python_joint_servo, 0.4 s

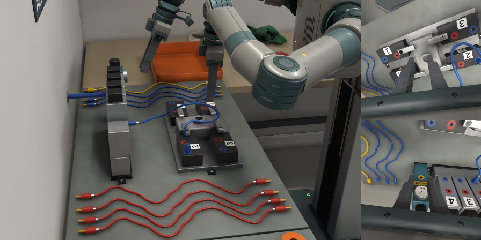R joints 98 19 -91 101 -105 83 -98, 669 1 1025, 40 8 -91, -3 100 7, 29. L joints 87 47 -74 129 97 -94 72, 473 175 1009, 2 -14 -99, 17 98 -13, 29. Torso joints 682. Base. Camera 702 1388 1583, -10 -87 -48, -99 11 0
right.servo_j([1.714, 0.333, -1.582, 1.761, -1.833, 1.444, -1.702])
right.gripper.move(0.029)
left.servo_j([1.525, 0.816, -1.287, 2.244, 1.697, -1.645, 1.262])
left.gripper.move(0.029)
torso.move(0.682)
base.move(0.000, 0.000, 0.000)

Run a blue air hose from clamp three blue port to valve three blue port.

right.servo_j([1.676, 0.469, -1.604, 1.665, -1.814, 1.396, -1.951])
left.servo_j([1.482, 0.510, -1.362, 1.988, 1.896, -1.684, 1.419])
left.gripper.move(0.032)
